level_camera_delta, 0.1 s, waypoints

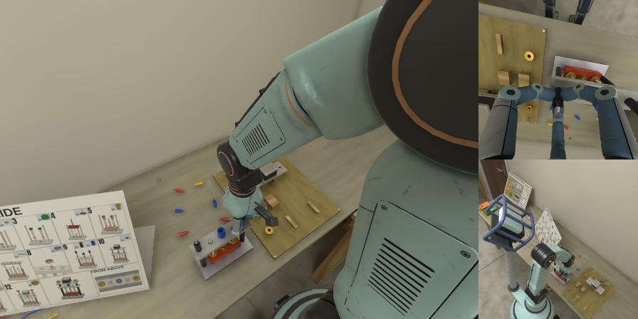R 8 557 286, 1 100 0, -97 1 -24, 10, tips 0 -13 131, 12 6 132, -12 6 132. Base. Camera 696, 0 74 67, 100 0 0

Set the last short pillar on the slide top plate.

R500502500501501500490t500500499i500499499m500499499 B500500500
